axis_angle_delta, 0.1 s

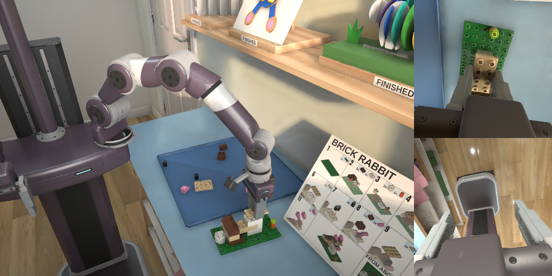R 336 -97 260, 0 0 -100, 0 -100 0, 94. L 430 495 90, -1 0 -100, 99 -12 -1, 31. Base. Camera 974 114 742, -78 34 -52, 43 90 -5

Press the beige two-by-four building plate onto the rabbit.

right position: 0.0 0.0 0.0; rotation: 0.81 -0.58 -0.02 0.1
left position: -0.1 -0.2 -0.2; rotation: 0.05 0.04 -1.00 0.1; gripper: 0.0
base: 0.0 0.0 0.0
